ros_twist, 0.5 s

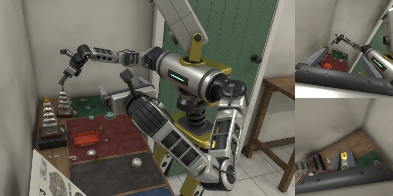R 394 -558 199, 50 -37 -79, -58 -81 1, 17. L 420 88 441, -25 -97 -7, -96 24 12, 110. Base. Camera 763 656 750, -54 -70 -46, -81 59 6

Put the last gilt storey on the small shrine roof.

right_twist: {linear: {x: 0.001, y: -0.001, z: -0.034}, angular: {x: 0.00, y: 0.01, z: 0.00}}
right_gripper: {position: 0.009}
left_twist: {linear: {x: 0.000, y: 0.000, z: 0.000}, angular: {x: 0.00, y: 0.00, z: 0.00}}
left_gripper: {position: 0.110}
cmd_vel: {linear: {x: 0.000, y: 0.000}, angular: {z: 0.000}}
